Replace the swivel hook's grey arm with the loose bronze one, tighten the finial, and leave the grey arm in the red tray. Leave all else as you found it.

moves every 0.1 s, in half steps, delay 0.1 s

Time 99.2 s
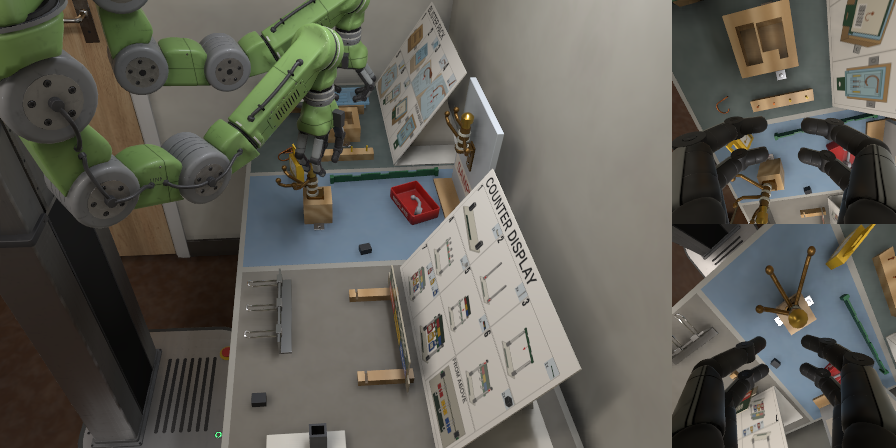C543 R496677480501600500549499587038t518473647i518527647m482526647r482473646e443643430 L511679549500600500599500484033t518524630i518476630m482476631r482524630e444639517

R526500374t500489500i500511500m500512500r500489500
R526502376t500485500i500515500m500515500r500485500
R524502376
R524500376
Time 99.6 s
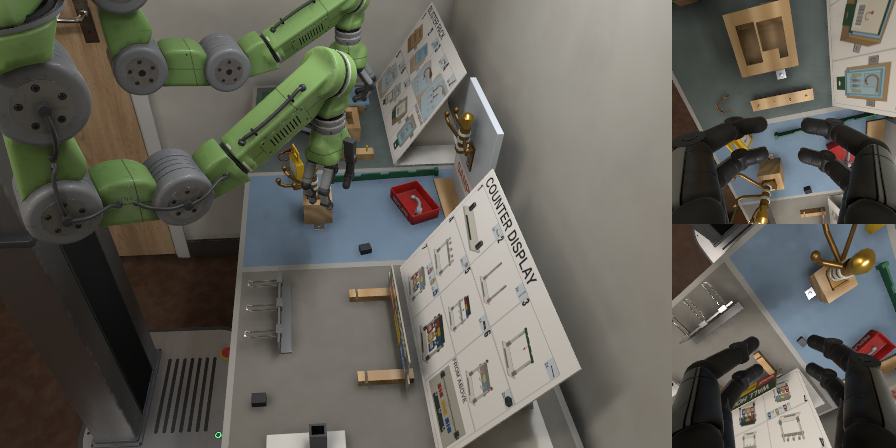C543 R501676454501600501549499587058t518463647i518536647m482536647r482464646e439642417 L511679548500600500599500484033t518524630i518476630m482476631r482524630e444639517

R524500374m500503500
R523500381
R520502396
R516500418
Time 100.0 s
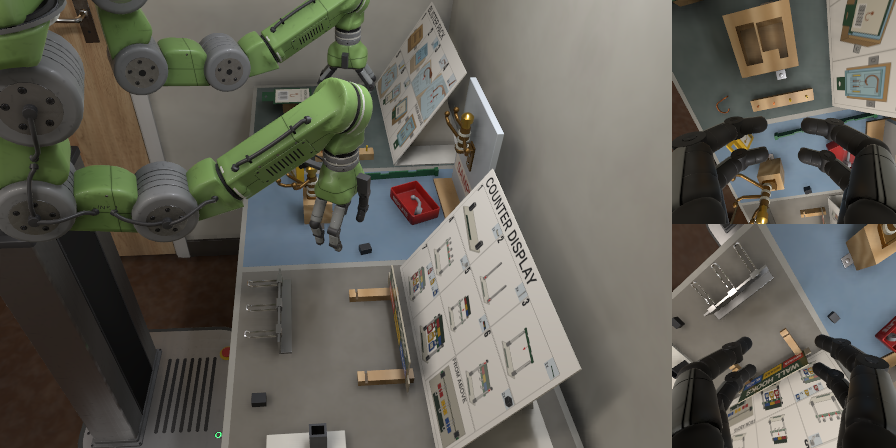C543 R507676428500600501549499587069t518457647i518543647m482543647r482458646e437641408 L511679549500600500599500484033t518524630i518476630m482476631r482524630e444639517

R510500443
R504500465
R500500485
hold
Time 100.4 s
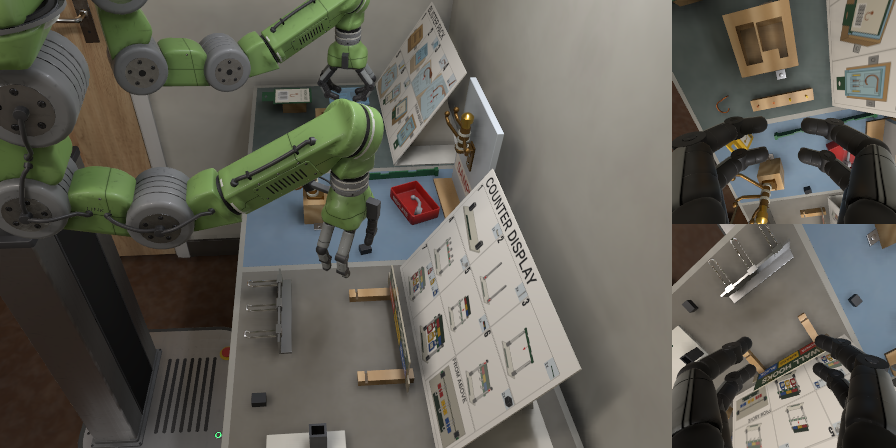C543 R509676415500600500549500587069t518457647i518543647m482543647r482458646e438641404 L511679548500600500599500484033t518524630i518476630m482476631r482524630e444639517

Re494464500
Re494464500
Re494464500
hold
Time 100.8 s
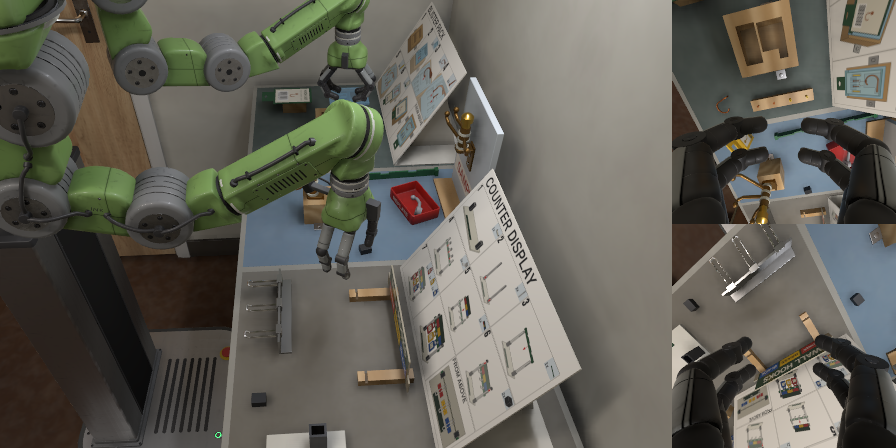C543 R509676415500600500549500587069t518457647i518543647m482543647r482458646e437641404 L511679549500600500599500484033t518524630i518476630m482476631r482524630e444639517

hold
hold
hold
hold
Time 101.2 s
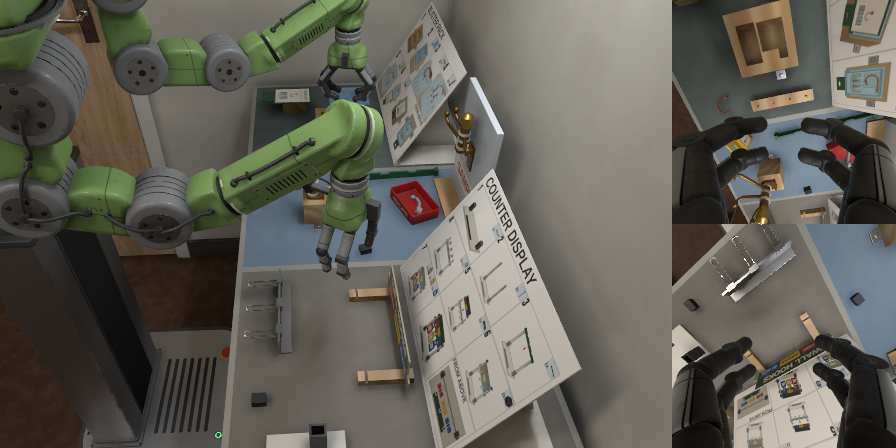C543 R509676415500600500549500587069t518457647i518543647m482543647r482458646e437641404 L511679548500600500599500484033t518524630i518476630m482476631r482524630e444639517

hold
hold
hold
hold
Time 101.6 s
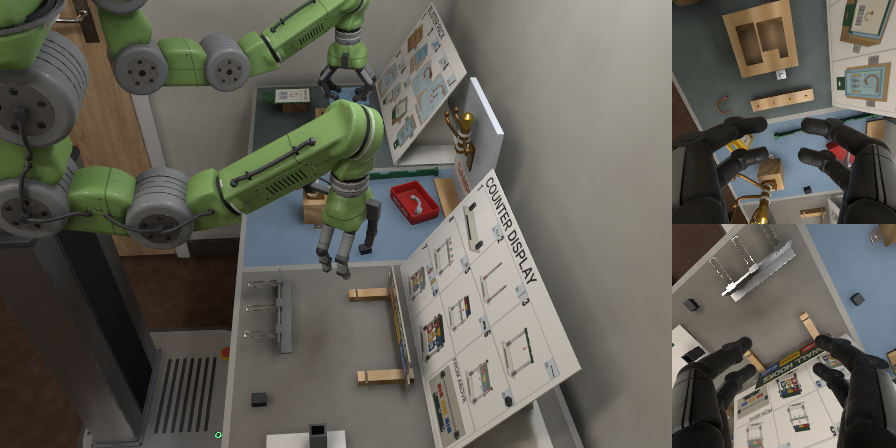C543 R509676415500600500549500587069t518457647i518543647m482543647r482458646e437641404 L511679548500600500599500484033t518524630i518476630m482476631r482524630e444639517

done
